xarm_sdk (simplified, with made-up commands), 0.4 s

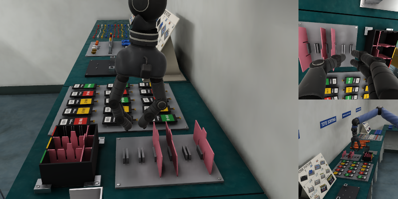R 671 -408 108, -11 3 -99, -97 19 11, 14, tips 0 -19 177, 15 17 178, -15 17 178. Camera 535 -1006 416, 25 89 -39, 96 -27 0
arm.set_servo_cartesian([671.2, -408.4, 107.8, 173.6, 0.4, -101.2])
arm.set_gripper_position(76)
arm.move_thumb(0.0, -19.0, 176.7)
arm.move_index(15.2, 17.2, 178.0)
arm.move_middle(-15.2, 17.2, 178.0)

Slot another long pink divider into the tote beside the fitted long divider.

arm.set_servo_cartesian([720.9, -418.2, 104.8, 174.6, 0.1, -100.2])
arm.set_gripper_position(75)
arm.move_thumb(0.0, -18.8, 176.6)
arm.move_index(15.2, 17.4, 178.0)
arm.move_middle(-15.2, 17.4, 178.0)
